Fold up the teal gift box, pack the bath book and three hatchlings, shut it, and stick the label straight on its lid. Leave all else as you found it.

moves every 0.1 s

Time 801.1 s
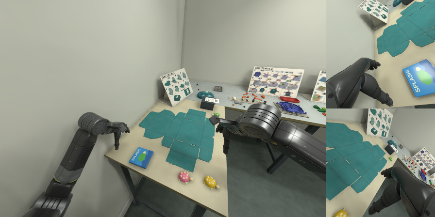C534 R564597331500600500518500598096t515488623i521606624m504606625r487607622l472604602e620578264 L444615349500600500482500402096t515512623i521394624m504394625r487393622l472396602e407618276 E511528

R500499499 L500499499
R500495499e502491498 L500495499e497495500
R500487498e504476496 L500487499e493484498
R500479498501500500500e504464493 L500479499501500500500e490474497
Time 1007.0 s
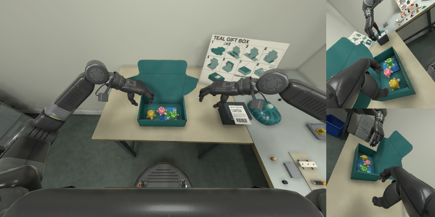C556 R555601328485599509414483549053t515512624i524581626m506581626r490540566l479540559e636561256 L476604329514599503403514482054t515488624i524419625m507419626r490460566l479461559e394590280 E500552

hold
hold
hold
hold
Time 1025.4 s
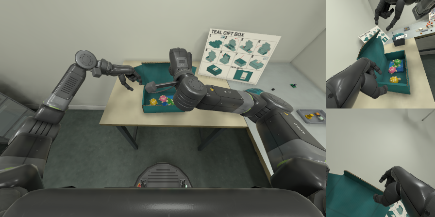C556 R511566351489568573499427568024t515520625i515574626m506543574r490541565l479540559e592578301 L466599353535593491420525446023t515479624i515427625m507456574r490459566l479460559e395588282 E500552

R516491511481495503500r500499501 L490485507493483494500
R516491511481495503500e515482498 L490485506492482494500
R517491511482495503500e516482497 L490486506492482495500
R519492511481495504500 L490486507492482495500
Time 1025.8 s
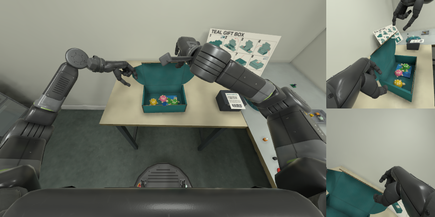C556 R517564355482584551496447585024t515520625i515574626m506543574r490540566l478539560e598571300 L462593356545589491439524425023t515479624i515427625m507456574r490459566l479460559e391587280 E500552

R522496511482495506500 L491485507492483494500
R526499511483496508500 L491485507492482494500
R532505509484498512500 L491485506492482494500
R535510507486500514500 L491485506493483495500
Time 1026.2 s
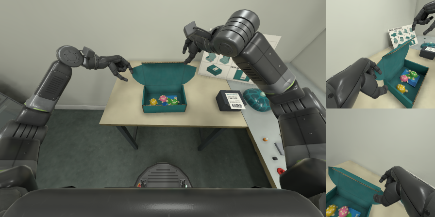C556 R527564359469591528496469595024t515520625i515574626m506543574r490540566l478539560e605569295 L458587359554584494462518409023t515479624i515427625m507456574r490459566l479460559e389585278 E500552

R538514506488502516500 L491485506493483495500
R539516505489503516500 L491485506492482494500
R539516505490503516500 L491485506492482494500
R539516505490502516500 L491485506492483495500e496490501
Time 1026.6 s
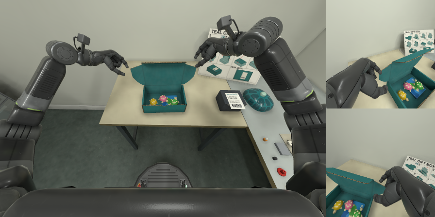C556 R542570362450585515504485599024t515520625i515574626m506543574r490540566l478539560e615575285 L454581362562578500487510401023t515479624i515427625m507456574r490459566l479460559e387583277 E500552

R538516505490502517500 L491486506492483495500
R536516505490502516500 L491486506493483495500
R523510503493502510500 L494491503495489496500
hold
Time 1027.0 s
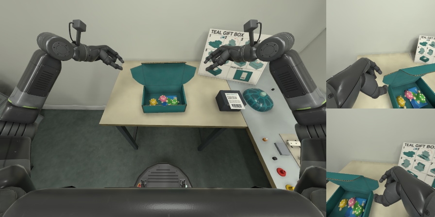C556 R554576364433574506508500600024t515520625i515574626m506543574r490540566l478539560e620578276 L451576365567574506509500400023t515479624i515427625m507456574r490459566l479460559e385580278 E500552

R500499499
hold
L500499499
R500499499
hold
